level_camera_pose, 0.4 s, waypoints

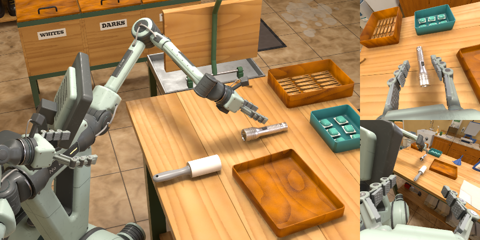R -286 908 1174, 68 42 61, 65 5 -76, 116. L 220 1103 1582, 71 64 27, 36 0 -93, 60. Camera 1205, -2 58 82, 100 4 0
R428727544568542561565505424116 L555776646571564527536500407060

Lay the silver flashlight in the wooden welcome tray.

L563791649571565528537500407060
